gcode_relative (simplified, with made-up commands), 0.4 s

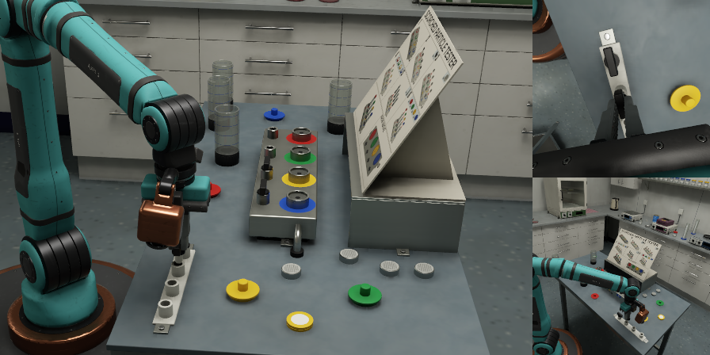R 563 -118 71, 0 0 -100, 85 53 0, 11. Base. Camera 1332 -956 753, -51 74 -44, 81 58 2

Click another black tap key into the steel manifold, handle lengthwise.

G91 G1 X-16.6 Y56.9 Z50.2 A0.0 B0.0 C0.0 S0.0
